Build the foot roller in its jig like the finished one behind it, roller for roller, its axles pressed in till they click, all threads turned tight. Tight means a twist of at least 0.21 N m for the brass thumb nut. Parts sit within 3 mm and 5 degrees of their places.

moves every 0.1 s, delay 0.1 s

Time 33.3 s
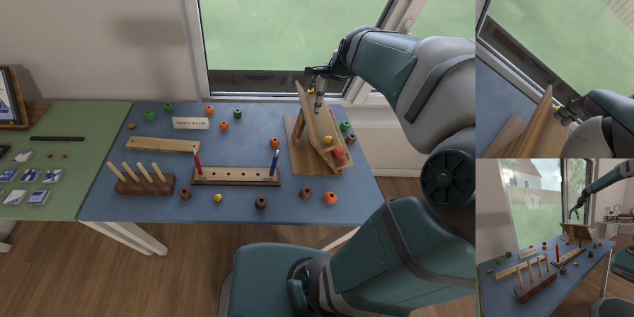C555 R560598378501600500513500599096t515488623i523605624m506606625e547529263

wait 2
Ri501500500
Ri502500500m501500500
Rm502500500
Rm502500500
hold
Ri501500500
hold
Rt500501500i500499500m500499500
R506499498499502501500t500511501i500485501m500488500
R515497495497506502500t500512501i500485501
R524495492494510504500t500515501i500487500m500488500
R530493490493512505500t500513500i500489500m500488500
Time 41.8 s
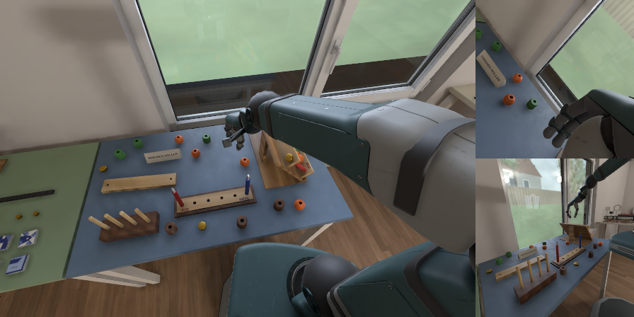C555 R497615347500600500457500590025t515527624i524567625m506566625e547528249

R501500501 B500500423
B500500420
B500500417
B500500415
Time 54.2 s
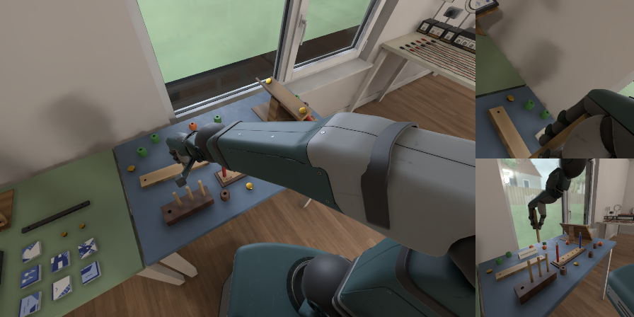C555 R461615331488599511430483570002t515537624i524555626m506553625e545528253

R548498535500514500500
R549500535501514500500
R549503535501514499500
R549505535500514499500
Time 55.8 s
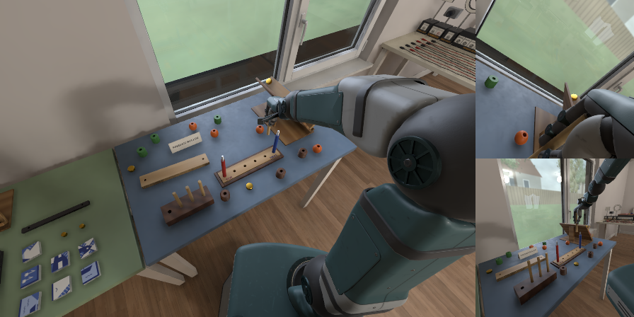C555 R529625380498599516490484598002t515537624i524555626m506553625e544530270

hold
R502501501501500500500
R501500500
R500500500500500500500
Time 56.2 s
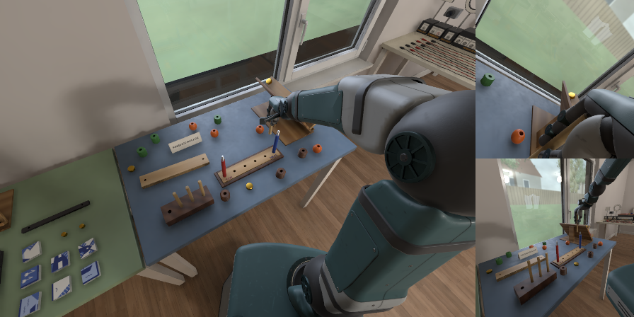C555 R530625381499599517491483598002t515537624i524555626m506553625e544530271

R500500500t501512496i498491496
hold
R500502500
R500512500500501501500
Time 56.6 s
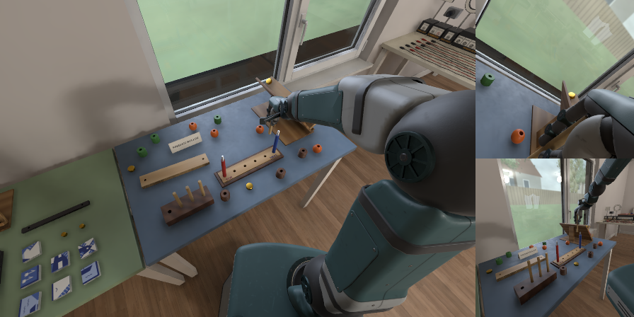C555 R530625381499599517491483598001t515537624i525554626m506553625e544530271

R500525500
R501535500499502502500
R501541500499502502500
R501544500499503502500
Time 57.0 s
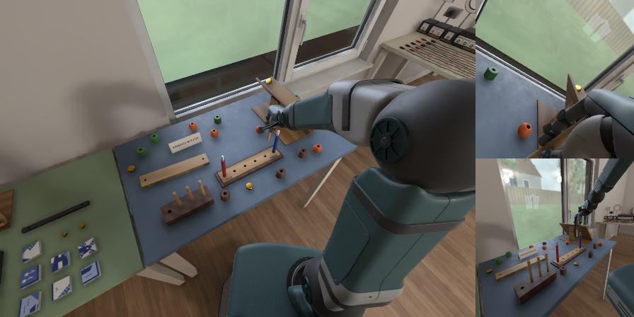C555 R530637381497599516493484599001t514537624i525554626m506553625e543532277

R500544500500502502500
R501540500500502502500
R501535500500502502500
R501528500
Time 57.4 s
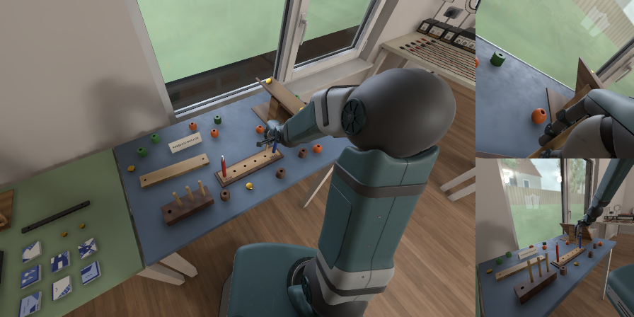C555 R530654381495599515497485599001t514537624i525554626m506553625e542537290

R500521500
R500514500
R500510500
R500508500
